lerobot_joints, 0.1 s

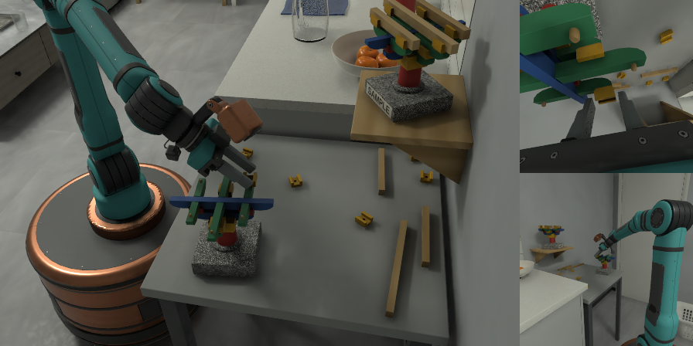R joints 48 -4 109 44 51 -71, 589 -401 179, 71 2 -70, -3 100 0, 37. Base. Camera 762 -1138 805, -15 76 -64, 99 14 -7
{"j1.pos": 47.6, "j2.pos": -4.0, "j3.pos": 108.9, "j4.pos": 44.0, "j5.pos": 50.7, "j6.pos": -70.6, "grip.pos": 34, "forward.pos": 0.0, "left.pos": 0.0, "turn_left.pos": 0.0}

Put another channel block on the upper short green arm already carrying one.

{"j1.pos": 47.5, "j2.pos": -3.1, "j3.pos": 106.0, "j4.pos": 43.2, "j5.pos": 53.3, "j6.pos": -70.1, "grip.pos": 34, "forward.pos": 0.0, "left.pos": 0.0, "turn_left.pos": 0.0}
